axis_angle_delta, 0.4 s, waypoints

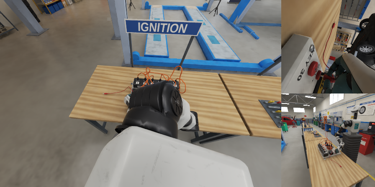R 202 -461 58, -12 -87 -48, 99 -14 1, 1, tips 18 34 106, 19 55 109, 6 45 63, -10 43 57, -22 42 52. Base. Head -73 55. Camera 10 -73 736, 17 -54 -82, -95 -30 0

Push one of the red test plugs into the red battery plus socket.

position: -0.4 0.1 -1.3; rotation: 0.81 0.52 -0.27 0.2; gripper: 0.0; thumb: 0.3 2.8 -2.3; index: 0.8 -3.0 -2.9; middle: 0.0 0.0 0.0; ring: 0.0 0.0 -0.1; little: 0.0 -0.1 0.0
base: 0.0 0.0 0.0
